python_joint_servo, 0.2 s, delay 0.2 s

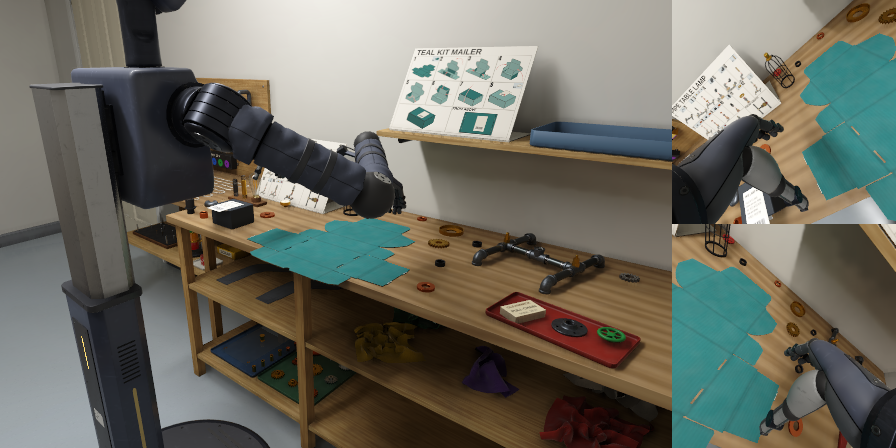R joints 50 41 -53 96 41 -78 42, 595 -213 957, -11 0 -99, 99 2 -11, 96, tips 15 -12 123, 21 106 124, 4 106 125, -13 107 122, -28 104 102. L joints 49 45 -46 103 45 -86 42, 571 245 998, -14 0 -99, -99 -3 14, 96, tips 15 12 123, 21 -106 124, 4 -106 125, -13 -107 122, -28 -104 102. Torso joints 774. Base. Camera -461 -1004 1381, 70 64 -33, 67 -74 -1
right.servo_j([0.875, 0.708, -0.926, 1.683, 0.714, -1.355, 0.741])
right.gripper.move(0.096)
right.move_thumb(0.015, -0.012, 0.123)
right.move_index(0.021, 0.106, 0.124)
right.move_middle(0.004, 0.106, 0.125)
right.move_ring(-0.013, 0.107, 0.122)
right.move_little(-0.028, 0.104, 0.102)
left.servo_j([0.855, 0.784, -0.799, 1.791, 0.784, -1.496, 0.733])
left.gripper.move(0.096)
left.move_thumb(0.015, 0.012, 0.123)
left.move_index(0.021, -0.106, 0.124)
left.move_middle(0.004, -0.106, 0.125)
left.move_ring(-0.013, -0.107, 0.122)
left.move_little(-0.028, -0.104, 0.102)
torso.move(0.774)
base.move(0.000, 0.000, 0.000)

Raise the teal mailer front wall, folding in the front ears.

right.servo_j([0.785, 0.640, -0.968, 1.464, 0.675, -1.167, 0.667])
left.servo_j([0.773, 0.686, -0.894, 1.621, 0.665, -1.329, 0.747])
